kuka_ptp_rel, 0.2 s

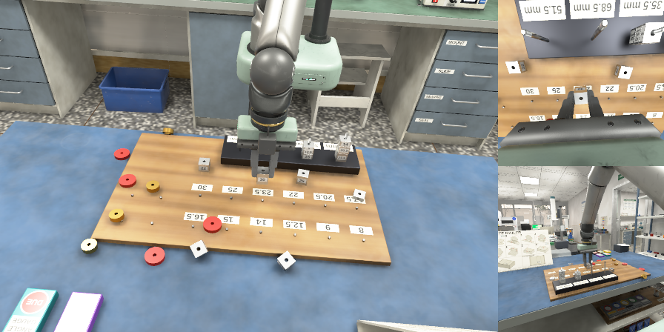R joints -8 41 -12 94 11 45 -12, 599 -10 67, 0 0 -100, -5 100 0, 24. Torso joints 504. Base. Camera 1186 -27 579, -76 -2 -65, -6 100 5

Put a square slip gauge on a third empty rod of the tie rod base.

PTP_REL {A1 -1.63, A2 -5.58, A3 -1.05, A4 3.55, A5 -1.15, A6 2.50, A7 1.93}
GRIP(0.0)
